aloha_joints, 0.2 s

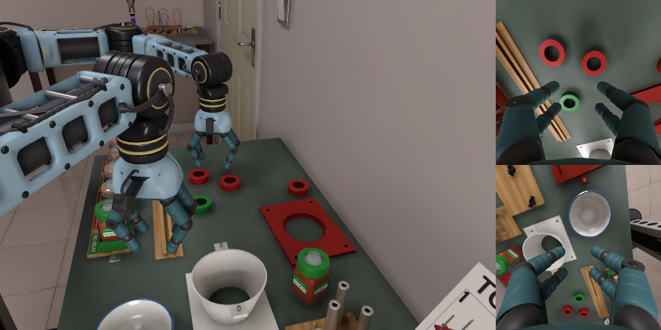R joints 121 74 -108 127 104 -94 -110, 374 -270 189, 0 1 -100, -95 30 0, 35, tips 19 -26 131, 19 25 131, -19 25 131, -19 -25 131. L joints 88 25 -90 84 -91 89 38, 514 82 100, -1 -1 -100, 94 -35 0, 52, tips 19 34 131, 19 -34 131, -19 -34 131, -19 34 131. Torso joints 649. Base. Camera 396 -683 538, 22 83 -51, 97 -25 2
[1.536, 0.444, -1.570, 1.462, -1.594, 1.550, 0.662, 0.47, 0.019, 0.034, 0.131, 0.019, -0.034, 0.131, -0.019, -0.034, 0.131, -0.019, 0.034, 0.131, 2.109, 1.290, -1.889, 2.211, 1.808, -1.640, -1.925, 0.31, 0.019, -0.026, 0.131, 0.019, 0.025, 0.131, -0.019, 0.025, 0.131, -0.019, -0.025, 0.131, 0.649, 0.000, 0.000, 0.000]

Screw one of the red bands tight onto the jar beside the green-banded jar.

[1.491, 0.403, -1.590, 1.266, -1.628, 1.499, 0.834, 0.47, 0.018, 0.034, 0.131, 0.019, -0.035, 0.131, -0.019, -0.035, 0.131, -0.019, 0.035, 0.131, 2.109, 1.290, -1.889, 2.211, 1.808, -1.641, -1.926, 0.32, 0.019, -0.026, 0.131, 0.019, 0.026, 0.131, -0.019, 0.025, 0.131, -0.019, -0.024, 0.131, 0.649, 0.000, 0.000, 0.000]
